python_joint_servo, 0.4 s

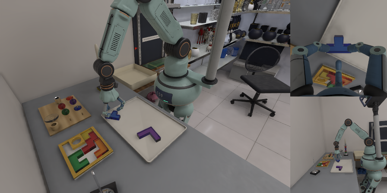R joints 7 33 114 2 29 -102, 444 -52 45, 0 0 -100, -7 100 0, 49, tips 0 -33 134, 28 16 134, -28 16 133. Torso joints 310. Base. Camera 696 496 542, -55 -61 -57, -74 68 -2
arm.servo_j([0.116, 0.568, 1.981, 0.028, 0.503, -1.780])
arm.gripper.move(0.049)
arm.move_thumb(0.000, -0.033, 0.134)
arm.move_index(0.028, 0.016, 0.134)
arm.move_middle(-0.028, 0.016, 0.133)
torso.move(0.310)
base.move(0.000, 0.000, 0.000)

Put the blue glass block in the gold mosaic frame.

arm.servo_j([0.119, 0.590, 1.977, 0.031, 0.490, -1.789])
arm.move_index(0.028, 0.017, 0.134)
